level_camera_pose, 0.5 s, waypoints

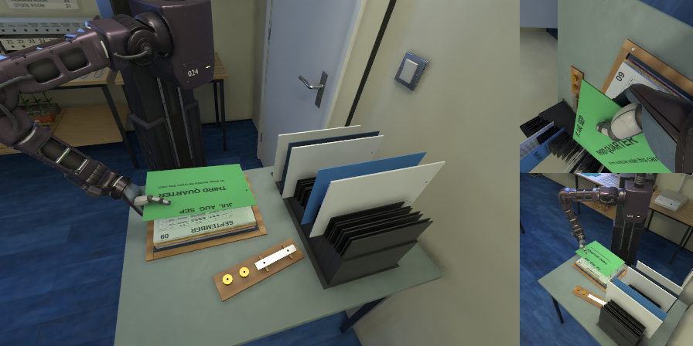R -220 532 407, 99 -13 0, 12 95 -29, 0, tips 13 33 104, 18 44 105, 3 43 104, -10 40 102, -24 41 91. Base. Camera 660, 4 70 72, 100 -6 0
R445633352599487500512595471000t500500500i500500500m500500500r500500500l500500500 B500500500

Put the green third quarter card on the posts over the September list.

R445636352599489499510597477001t501512496i499493497m500498499r501497498l500501500
